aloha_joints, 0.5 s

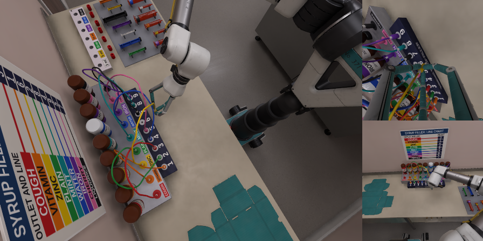R joints 98 65 -105 116 -118 62 118, 566 -251 99, 52 2 -86, -46 85 -26, 8, tips 0 -11 198, 6 4 198, -11 8 199. Torso joints 393. Base. Camera 624 -16 784, -18 -20 -96, -88 48 7
[1.715, 1.129, -1.839, 2.028, -2.056, 1.084, 2.059, 0.05, 0.000, -0.011, 0.198, 0.006, 0.004, 0.198, -0.011, 0.008, 0.199, 0.393, 0.000, 0.000, 0.000]

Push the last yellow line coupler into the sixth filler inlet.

[1.687, 1.017, -1.824, 1.811, -2.003, 1.005, 1.976, 0.00, -0.001, -0.002, 0.195, 0.004, 0.003, 0.197, 0.001, -0.006, 0.192, 0.392, 0.000, 0.000, 0.000]
